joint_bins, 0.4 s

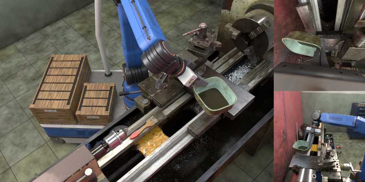R joints 70 -1 94 41 91 -101, 612 -489 383, 59 28 -76, -49 87 -6, 4. Camera 494 -1199 1187, -13 63 -76, 99 9 -9

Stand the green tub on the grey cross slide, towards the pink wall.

103 134 127 124 141 105 0
